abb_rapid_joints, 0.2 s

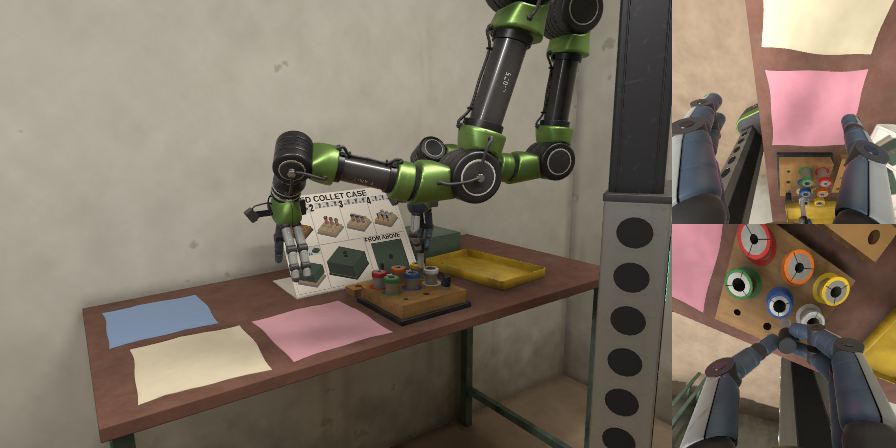R joints -45 0 102 31 -77 127, 347 119 161, 0 0 -100, 12 -99 0, 10, tips 0 -13 144, 12 14 146, -12 14 146. L joints 43 11 95 38 -93 111, 467 493 193, 0 0 -100, 85 -53 0, 126, tips 0 75 145, 12 -74 147, -12 -74 147. Torso joints 832. Base. Camera -179 1237 474, 56 -80 -20, -82 -57 -4
T_ROB_R: MoveAbsJ [-44.6,0.5,101.7,31.2,-77.2,127.4], vmax, fine, tool0;
T_ROB_R: g_MoveTo 9.8;
T_ROB_R: Set_thumb [0.0,-13.1,144.2];
T_ROB_R: Set_index [11.5,14.1,145.8];
T_ROB_R: Set_middle [-11.5,13.6,146.1];
T_ROB_L: MoveAbsJ [43.4,10.8,94.7,38.3,-92.6,110.9], vmax, fine, tool0;
T_ROB_L: g_MoveTo 126.1;
T_ROB_L: Set_thumb [0.0,75.2,145.4];
T_ROB_L: Set_index [11.5,-74.1,146.5];
T_ROB_L: Set_middle [-11.5,-74.1,146.5];
Set_torso [832.3];
Set_base [0.0,0.0,0.0];

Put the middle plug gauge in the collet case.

T_ROB_R: MoveAbsJ [-50.6,1.2,99.2,29.5,-73.1,130.9], vmax, fine, tool0;
T_ROB_R: g_MoveTo 0.0;
T_ROB_R: Set_thumb [0.0,-4.2,140.9];
T_ROB_R: Set_index [11.5,6.3,142.8];
T_ROB_R: Set_middle [-11.5,4.8,142.9];
Set_base [0.0,-0.1,0.0];
